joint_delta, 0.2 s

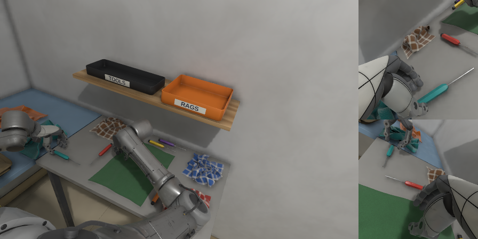R joints 47 22 -54 99 51 -66 2, 603 61 67, -1 0 -100, 37 93 -1, 35, tips 14 25 134, 25 76 135, 6 77 135, -11 78 131. L joints 2 54 -26 128 22 -68 47, 508 348 46, 0 0 -100, -100 4 0, 35, tips 14 -25 134, 25 -77 135, 6 -76 135, -11 -77 131. Torso joints 761. Base. Camera 62 -352 752, 78 25 -57, 38 -91 13

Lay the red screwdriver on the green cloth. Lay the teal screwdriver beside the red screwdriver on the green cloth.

R544453482417557526411500t500500500i500500500m500500500r500500500 L498497498495497506498501t500500500i500500500m500500500r500500500
